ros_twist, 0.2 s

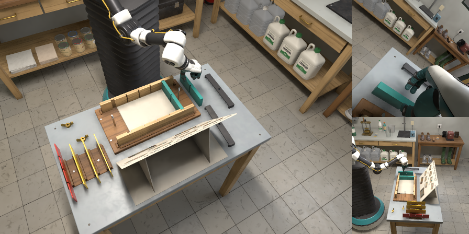R 570 -172 84, 0 0 -100, 39 92 0, 28, tips 15 25 124, 23 68 126, 7 68 126, -10 40 66, -21 39 60. Base. Camera 1000 -880 970, -32 46 -83, 79 61 4

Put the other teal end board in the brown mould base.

twist: {linear: {x: -0.001, y: -0.003, z: -0.103}, angular: {x: 0.00, y: 0.00, z: 0.00}}
gripper: {position: 0.028}
thumb: {thumb_x: 0.000, thumb_y: 0.000, thumb_z: 0.000}
index: {index_x: 0.000, index_y: 0.000, index_z: 0.000}
middle: {middle_x: 0.000, middle_y: 0.000, middle_z: 0.000}
ring: {ring_x: 0.000, ring_y: 0.000, ring_z: 0.000}
little: {little_x: 0.000, little_y: 0.000, little_z: 0.000}
cmd_vel: {linear: {x: 0.000, y: 0.000}, angular: {z: 0.00}}
